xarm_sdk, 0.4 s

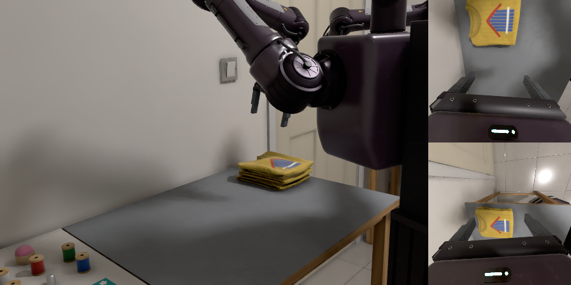R 533 -196 265, 23 9 -97, -89 -38 -24, 110. L 429 74 263, 22 9 -97, -92 -31 -24, 110. Base. Camera -640 711 494, 89 -38 -24, -40 -92 -5
right.set_servo_cartesian([532.6, -196.4, 264.5, -166.0, -0.6, -66.8])
right.set_gripper_position(850)
left.set_servo_cartesian([429.0, 73.6, 263.4, -166.2, 0.5, -71.0])
left.set_gripper_position(850)
base.move(0.0, 0.0, 0.0)

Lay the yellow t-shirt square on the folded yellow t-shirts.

finish()
